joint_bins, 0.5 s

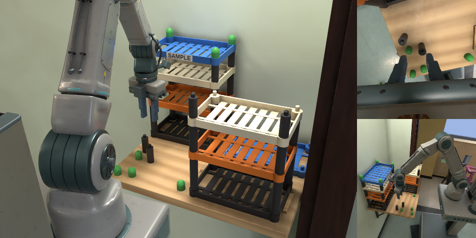R joints -9 33 2 108 -2 40 28, 515 93 914, 0 0 -100, -27 -96 1, 35. Torso joints 523. Base. Camera -438 -396 1473, 81 33 -47, 37 -93 -3

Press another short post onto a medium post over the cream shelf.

118 159 127 112 127 114 138 81 128 128 128 128
